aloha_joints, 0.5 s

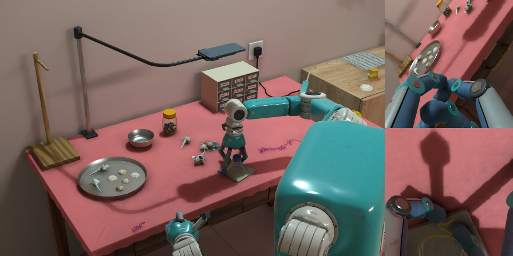R joints 43 67 -39 106 -103 91 43, 444 -358 6, 0 5 -100, -100 2 0, 15, tips 0 -14 111, 91 0 113, 0 14 112, -91 0 113. L joints 8 37 -9 134 -112 49 -110, 417 148 120, 54 -81 -24, -83 -56 1, 0, tips 0 6 123, 12 0 124, 0 -6 122, 17 0 79. Torso joints 323. Camera -106 1186 1106, 36 -78 -50, -91 -42 0
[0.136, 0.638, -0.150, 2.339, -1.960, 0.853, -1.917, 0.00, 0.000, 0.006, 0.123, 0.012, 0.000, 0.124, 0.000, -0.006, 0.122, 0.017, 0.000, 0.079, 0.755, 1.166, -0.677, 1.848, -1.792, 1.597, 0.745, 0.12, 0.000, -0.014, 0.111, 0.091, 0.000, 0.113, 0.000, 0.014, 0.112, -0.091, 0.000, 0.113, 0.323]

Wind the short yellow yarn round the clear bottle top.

[0.136, 0.638, -0.150, 2.339, -1.960, 0.852, -1.917, 0.00, 0.000, 0.006, 0.123, 0.012, 0.000, 0.123, 0.000, -0.006, 0.122, 0.017, 0.000, 0.080, 0.756, 1.166, -0.677, 1.847, -1.791, 1.597, 0.745, 0.00, 0.000, -0.004, 0.111, 0.096, 0.000, 0.109, 0.000, 0.003, 0.112, -0.096, 0.000, 0.109, 0.323]
